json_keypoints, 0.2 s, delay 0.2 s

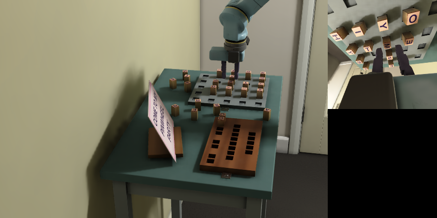R 572 -120 882, 0 0 -100, 100 1 0, 27. Camera 405 1307 1516, 24 -85 -47, -97 -25 -4
{"arm": {"points": [572.7, -119.3, 1001.9, 548.8, -119.9, 882.0, 595.9, -119.7, 881.9]}}

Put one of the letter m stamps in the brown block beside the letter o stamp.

{"arm": {"points": [572.8, -119.3, 997.9, 548.8, -120.0, 878.0, 595.9, -119.8, 877.8]}}
